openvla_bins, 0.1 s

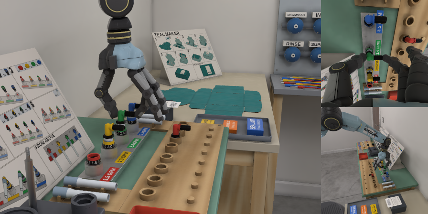R -90 8 983, 7 96 28, 97 0 -25, 43, tips 0 -34 176, 30 95 176, 0 32 178, -30 95 176. Camera 375, 0 -96 -28

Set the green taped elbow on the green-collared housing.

128 128 128 128 136 130 47 128 128 128 128 128 128 128 128 128 128 128 128
